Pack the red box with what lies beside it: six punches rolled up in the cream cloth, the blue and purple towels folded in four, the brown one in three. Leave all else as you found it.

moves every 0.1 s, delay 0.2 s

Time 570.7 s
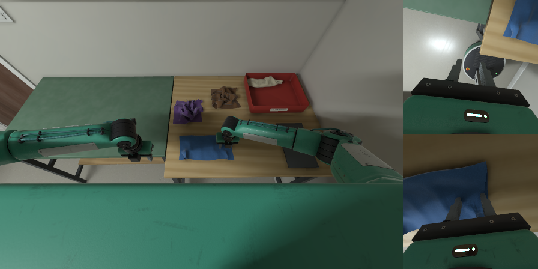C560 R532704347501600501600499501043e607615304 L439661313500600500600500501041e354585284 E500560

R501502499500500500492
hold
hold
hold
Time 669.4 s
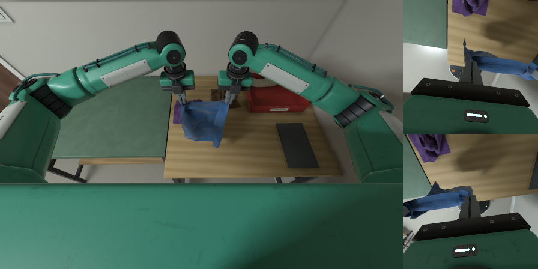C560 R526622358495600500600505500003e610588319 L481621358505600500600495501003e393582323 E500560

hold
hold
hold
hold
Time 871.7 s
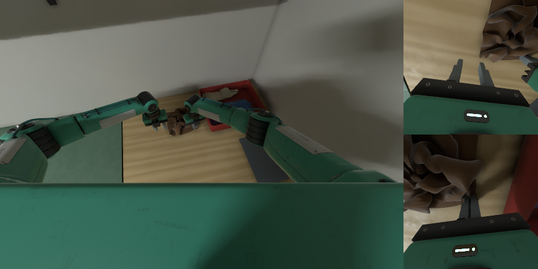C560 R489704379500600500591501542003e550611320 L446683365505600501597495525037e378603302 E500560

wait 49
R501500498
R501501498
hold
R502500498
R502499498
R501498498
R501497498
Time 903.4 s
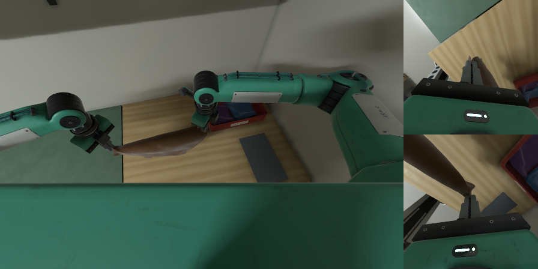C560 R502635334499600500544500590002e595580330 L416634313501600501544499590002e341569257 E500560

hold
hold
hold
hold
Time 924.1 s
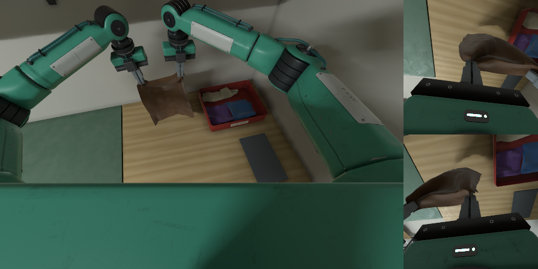C560 R477614387493600499596507526002e559568337 L439614377507600502597493525002e373577310 E500560

hold
hold
hold
hold
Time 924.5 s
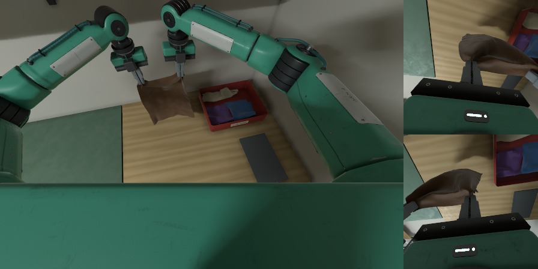C560 R477614387493600499596507526002e559568337 L439614377507600501597493525002e373577310 E500560

hold
R502499498
R503499499 L500499498
R504499499 L499499498
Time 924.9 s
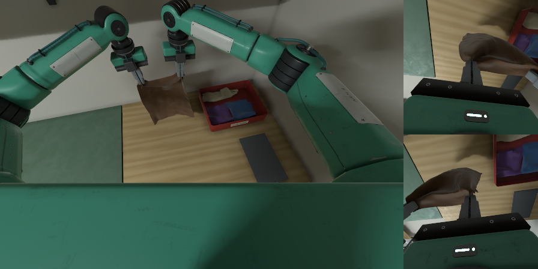C560 R477614387493600499596507526002e560568337 L439614377507600501597493525002e373577310 E500560

R504499499 L498499498
R504499499 L498499498
R504499500 L498498498
R501499499 L501499499
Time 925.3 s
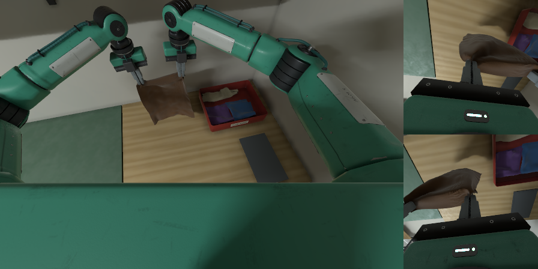C560 R478614387493600499596507526002e560568337 L439614377507600502597493525002e372577309 E500560

L502499499
hold
hold
hold
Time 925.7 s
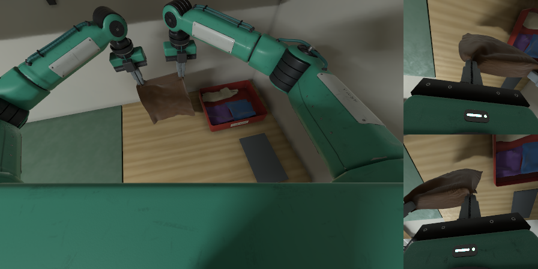C560 R478614387493600499596507526002e560568337 L439614377507600501597493525002e372577309 E500560

hold
hold
hold
hold
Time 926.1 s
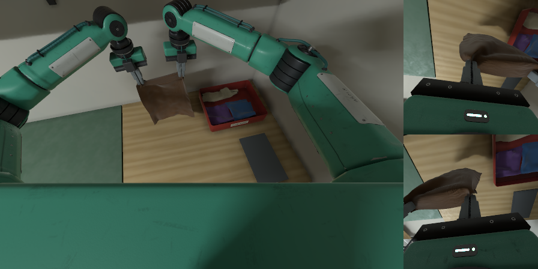C560 R478614387493600499596507526002e560568337 L439614377507600502597493525002e372577309 E500560

hold
hold
hold
hold
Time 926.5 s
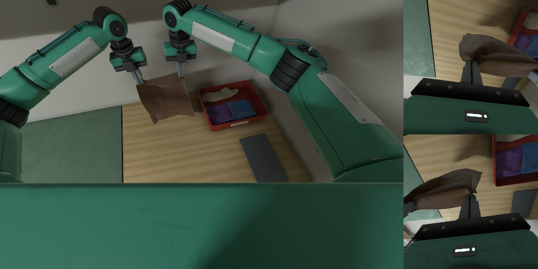C560 R478614387493600499596507526002e560568337 L439614377507600502597493525002e372577309 E500560

hold
hold
hold
hold
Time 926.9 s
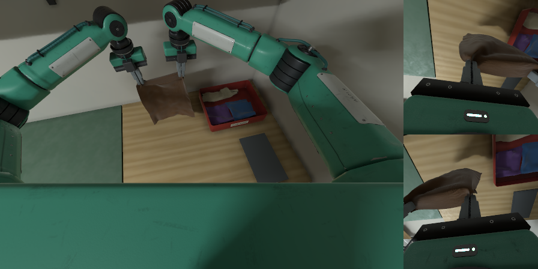C560 R478614387493600499596507526002e560568337 L439614377507600502597493525002e372577309 E500560

hold
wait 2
R500495503 L500494504
R499492508 L498491509
R498495513 L497493513
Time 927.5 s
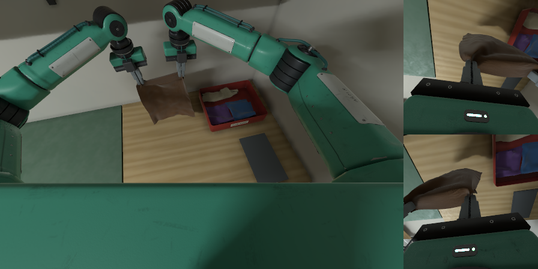C560 R478614387493600499596507526002e560568337 L439614377507600502597493525002e372577309 E500560

R497500516 L496499516
R496506518 L496506518
R497511518 L496512518
R498517516 L497516515
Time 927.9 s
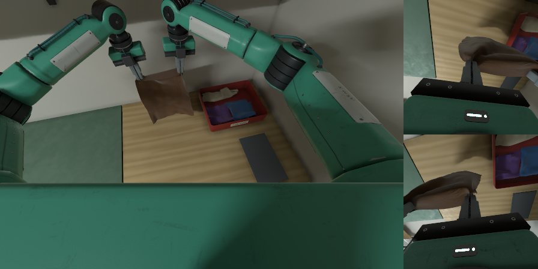C560 R476613392493600499596507526002e555566337 L437612383507600501597493525002e374576312 E500560

R498519512 L498518510
R501519502 L501518500
R503517491 L503517490
R506514481 L506513480
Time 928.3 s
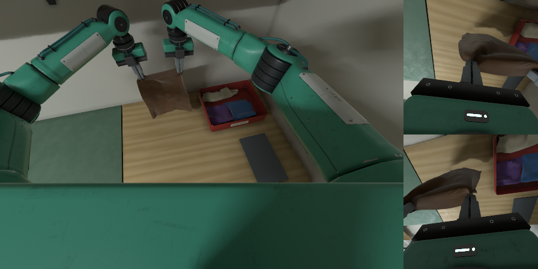C560 R475620400493600499596507526002e547567336 L435619390507600501597493525002e378578313 E500560

R508511475e521511501 L508511474
R509510472 L508509472
R508509472 L507509472
R507510473 L507510473e492504491
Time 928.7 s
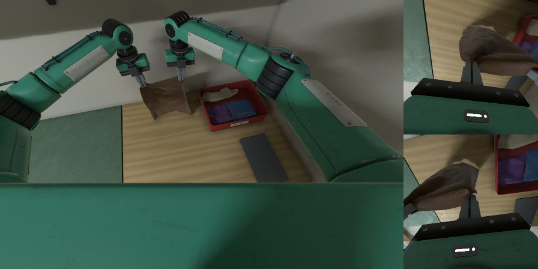C560 R476627394493600499596507526002e554573336 L437626383507600502597493525002e375582310 E500560

R507511473 L507511474
R508512474 L507512474
R508513474 L507513473
R508515473 L508515472
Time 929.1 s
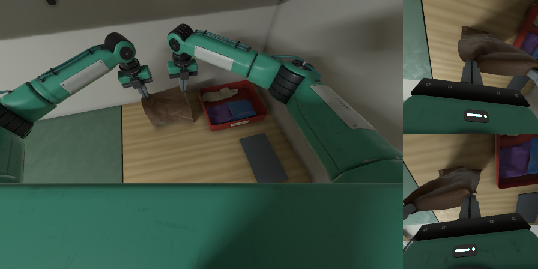C560 R479631382493600499596507526002e563578335 L440630372507600502597493525002e371584305 E500560

R508517473 L507516473
R508518474e513512495 L507518474
R507519474e512511495 L507519474
R507519474e511513494 L507519475
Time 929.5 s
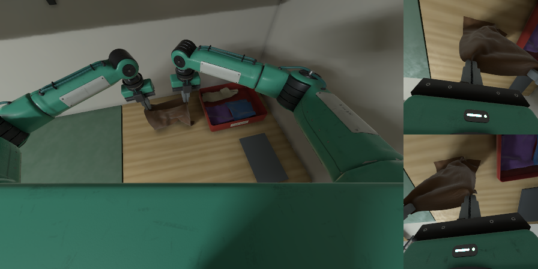C560 R482638372493600499596507526002e571584333 L443637361507600502597493525002e367588300 E500560

R507520474e510513494 L507520475
R507521476 L507521475
R507521476 L507521476
R507522476 L506522476
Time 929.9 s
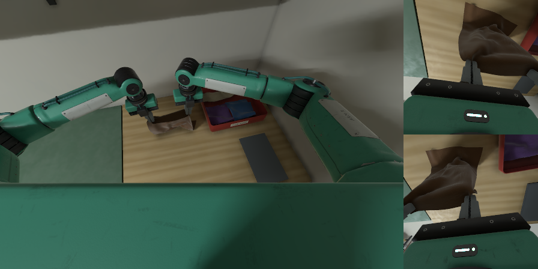C560 R484647361493600499596507526002e576589331 L445646351507600502597493525002e366592296 E500560

R507522477 L506522477
R506522478 L506522477
R507523478 L506522478
R506522479 L506521479
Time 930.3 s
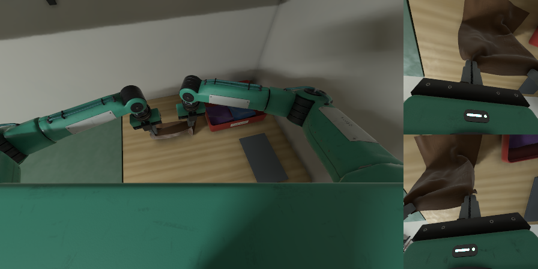C560 R487656351493600499596507526002e581595328 L448656341507600502597493525002e365596291 E500560

R506522479 L506521479e501508494
R506521479 L506522479e502508495
R506521480 L505521479500500501500
R506521481 L505521480
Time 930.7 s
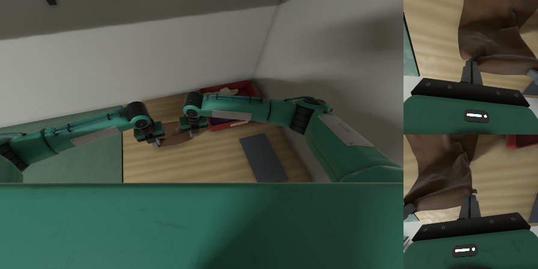C560 R489666343493600499596507526002e584601324 L450665332507600502597493525002e365600288 E500560

R506521481e504510493 L505520481
R506520481e503509493 L505520481
R505519482e503510492 L505519481
R505519482e503510492 L505518482
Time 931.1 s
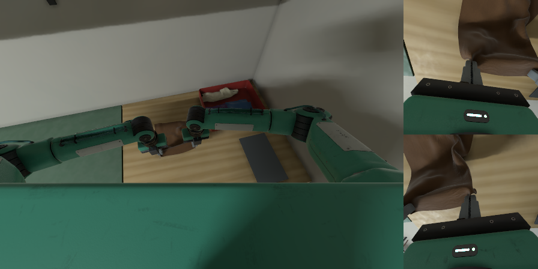C560 R491674335493600499596507526002e586606321 L452674325507600501596493525002e365604285 E500560

R506518483 L505518483
R505516484 L505516484
R505516484 L504515483
R505515484 L504514484
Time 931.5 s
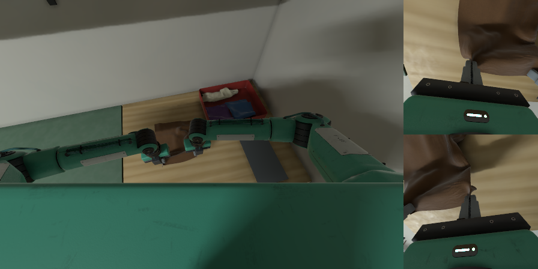C560 R493683328493600499596507526002e588610317 L454682318507600501596493525002e366608282 E500560

R504513484 L504514484
R504512485 L504512485
R504511486 L504511486
R504509487 L503509487
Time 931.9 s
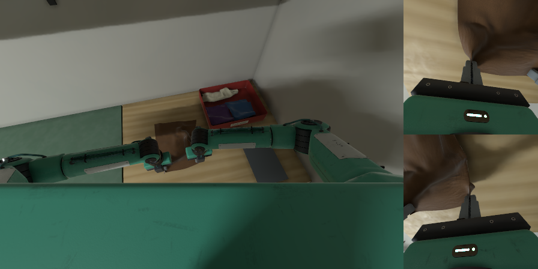C560 R495691321493600499596507526002e589614314 L456690311507600502596493525002e367612279 E500560

R504508488 L503508488
R503504493 L502504492
R502501497
hold
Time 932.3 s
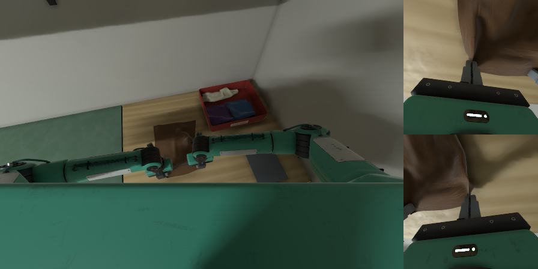C560 R496695315493600499596507526002e590617311 L457694306507600502596493525002e368615276 E500560

hold
hold
R502501495500501499500 L501501496500501501500
R503503491500501498500 L502503492500501502500
R503504489501501497500 L503504490500500503500
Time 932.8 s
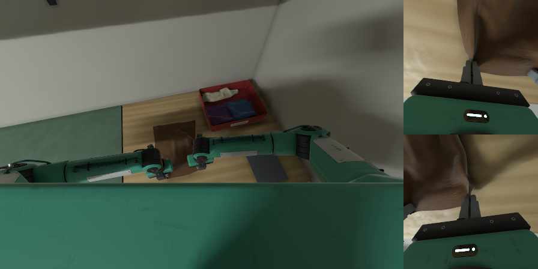C560 R496695315493600499596507526002e590618311 L457695305507600501596493526002e368615276 E500560

R503504490501500497500e495501501 L503504491500500503500
R501504493 L503504494
R498505496 L504505498
R496505498 L504505500e505502505
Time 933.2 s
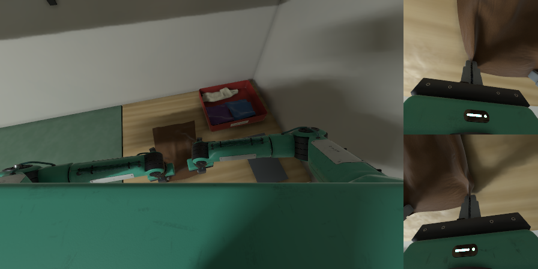C560 R497697311496600499597504525002e589619310 L458696302504600501597496525002e370617276 E500560

R496505498 L504505501
R497505498 L504505501
R498506498 L504506500
R498506498 L504505499
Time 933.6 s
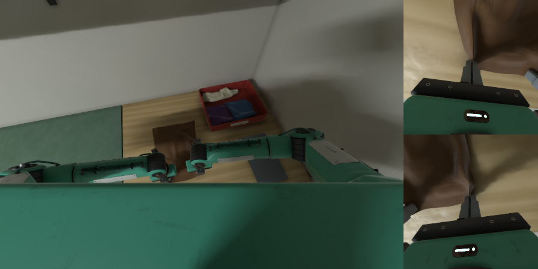C560 R496699310497600499597503525002e587620310 L459699302503600501597497525002e371618277 E500560

R498506499 L504505499
R501505500 L501503499
R503502500 L498501499
R504500500 L496500499
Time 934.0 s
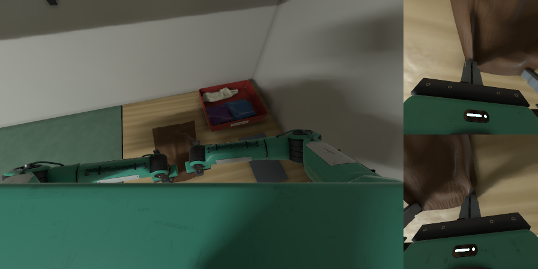C560 R494703310497600499597503525002e586621309 L461702302503600501597497525002e373620277 E500560

R504500500 L497500498
R504500500 L497500498
R504500500 L497501498
R503500500
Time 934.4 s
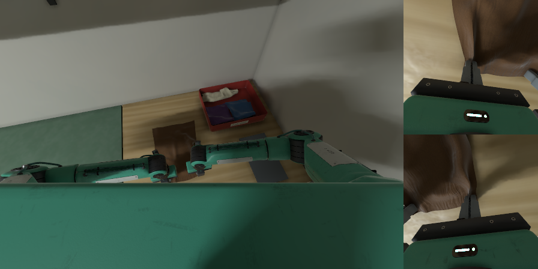C560 R496703310497600499597503525002e586621309 L459702302503600501597496525002e372619276 E500560

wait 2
R501499499
hold
R501500499
hold
L500500500
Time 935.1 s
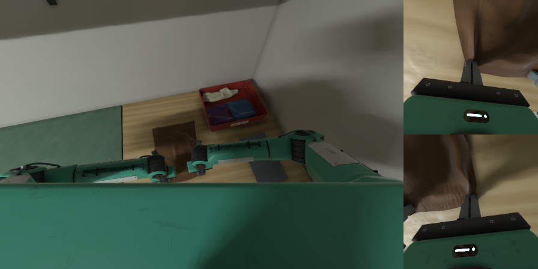C560 R497703310497600499597503525002e587621309 L458703301503600501597496525002e372619275 E500560

R501500499500501500506 L500501500500500500510
R502500500 L499500499500500500506
R504500500500500500507 L498500498
R504499500 L497500498
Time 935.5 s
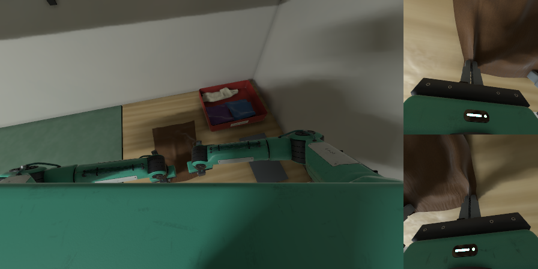C560 R497704310497600499597503525006e587621308 L458703302503600501597496525012e372619275 E500560

R504499500500500500507 L496500498500500500513
R504499500 L496500498
R505499500500500500506 L496499498500500500510
R505500501 L497500498
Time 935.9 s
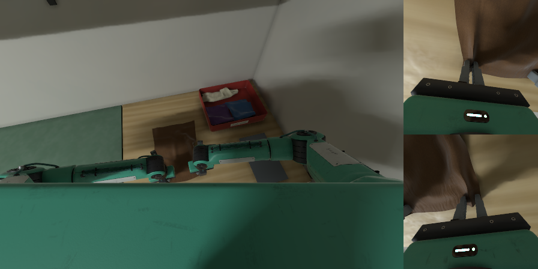C560 R498704311497600499597503524020e589621308 L457703301503600501597496525017e371618275 E500560

R505500501500500500507 L497500498500500500506
R505499500 L497500498
R504499500500500500507 L496500498500500500507
R504500500 L496500498
